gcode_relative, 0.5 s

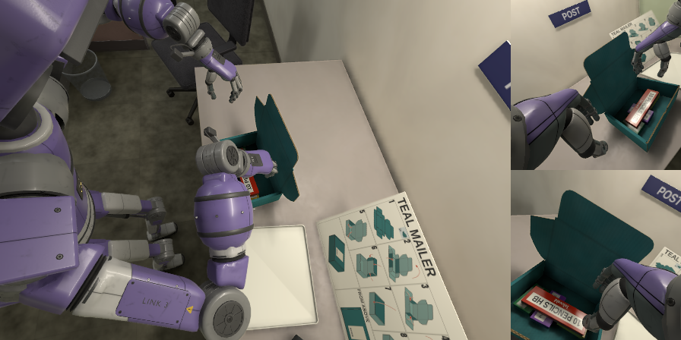R 466 -56 168, 0 10 -100, 100 -1 0, 53, tips 15 13 124, 21 81 125, 4 81 125, -13 82 122. L 450 193 206, -8 -16 -98, -91 42 0, 40, tips 16 -19 124, 21 -74 125, 4 -74 125, -13 -75 122. Base. Camera 318 -316 810, 22 36 -91, 94 -34 9

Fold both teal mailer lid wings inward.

T1 G91 G1 X2.9 Y-88.5 Z62.6 A7.3 B0.3 C0.1 S53.2
T2 G91 G1 X16.8 Y-14.4 Z33.1 A-3.8 B2.1 C18.4 S39.9
